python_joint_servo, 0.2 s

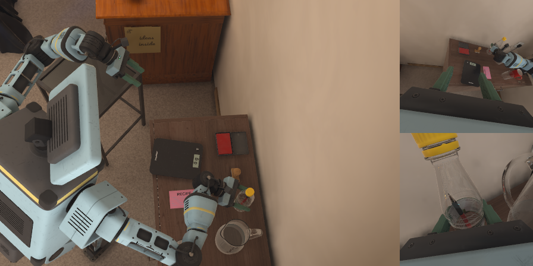R joints 62 74 -55 107 3 -94 102, 492 -615 124, 37 -87 -33, -92 -40 1, 62. L joints 107 24 -50 103 -96 76 -157, 518 -15 379, 30 -72 -62, -83 -52 21, 59. Torso joints 427. Camera -26 -599 1754, 35 18 -92, 63 -77 9
right.servo_j([1.087, 1.287, -0.957, 1.876, 0.057, -1.636, 1.787])
right.gripper.move(0.062)
left.servo_j([1.870, 0.419, -0.873, 1.794, -1.679, 1.331, -2.735])
left.gripper.move(0.059)
torso.move(0.427)

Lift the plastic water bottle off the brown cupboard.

right.servo_j([1.138, 1.294, -0.962, 1.954, 0.043, -1.683, 1.714])
right.gripper.move(0.060)
left.servo_j([1.872, 0.419, -0.872, 1.793, -1.678, 1.332, -2.735])
